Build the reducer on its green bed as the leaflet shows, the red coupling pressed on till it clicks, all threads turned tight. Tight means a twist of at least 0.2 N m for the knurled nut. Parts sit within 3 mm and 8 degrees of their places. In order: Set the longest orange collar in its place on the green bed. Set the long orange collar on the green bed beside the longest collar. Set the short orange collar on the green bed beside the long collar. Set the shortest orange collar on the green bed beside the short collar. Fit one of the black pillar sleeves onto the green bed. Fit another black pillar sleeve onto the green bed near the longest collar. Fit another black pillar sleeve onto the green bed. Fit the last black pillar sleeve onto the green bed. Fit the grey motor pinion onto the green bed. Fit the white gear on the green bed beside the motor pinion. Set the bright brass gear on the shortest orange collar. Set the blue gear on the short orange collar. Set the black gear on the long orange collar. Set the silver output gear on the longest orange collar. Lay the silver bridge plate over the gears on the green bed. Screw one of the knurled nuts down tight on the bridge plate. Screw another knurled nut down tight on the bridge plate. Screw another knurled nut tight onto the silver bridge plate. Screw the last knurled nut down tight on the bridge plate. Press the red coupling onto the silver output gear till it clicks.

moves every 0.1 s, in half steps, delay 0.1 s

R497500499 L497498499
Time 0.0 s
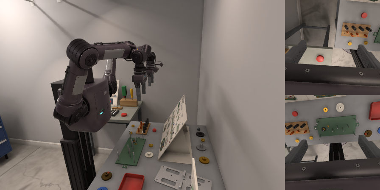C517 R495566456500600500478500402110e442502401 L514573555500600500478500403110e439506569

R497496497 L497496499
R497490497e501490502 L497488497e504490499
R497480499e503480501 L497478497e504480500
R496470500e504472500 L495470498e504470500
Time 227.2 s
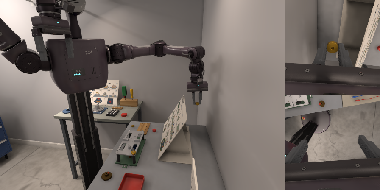C517 R426506390500600500471500404110e348443397 L577584465507600498403507522023e529504523

L415458446500496500500e502470488
L411474450501494502500e504472479
L407486451499492503500e504476479
L403500453499490503500
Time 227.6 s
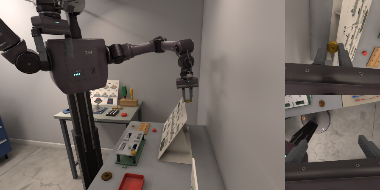C517 R426506390500600500471500404110e349443397 L557575452508600498402508517023e528498522

L402512455499488503500
L403524462501486504500
L403532464501484504500
L403536464500486504500e510490451
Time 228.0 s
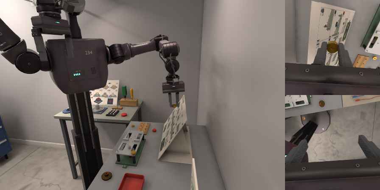C517 R426506390500600500471500404110e349442397 L536579442506600500400506508023e530495515

L405538467500486504500
L406538469500486504500
L403540468500488504500
L405538467500492504500
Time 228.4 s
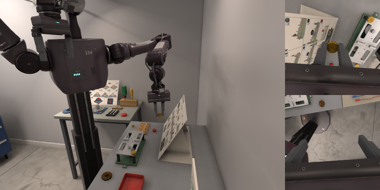C517 R426506390500600500471500404110e349442397 L516588435503600500400503497023e532494503

L405536467499492503500e499506418
L403536468499494503500e492508411
L404536470499496503500e487514410
L404534470499496503500e484522412
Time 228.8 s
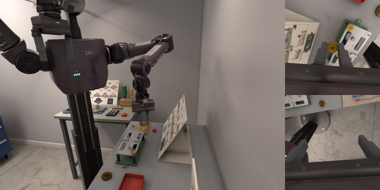C517 R426506390500600500471500404110e349443397 L495597427501600500400501492023e532496485

L406534469e476528408
L405534467498498501500e466528406
L405534467498496501500e459530409
L405534467e451536412
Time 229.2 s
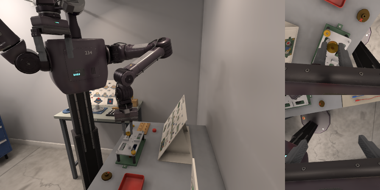C517 R426506389500600500471500404110e349442397 L474604420500600500401500490023e526502464

L405534467499496503500e444538419
L407532467498496501500e436534422
L407532467500494500500
L408532464500494500500
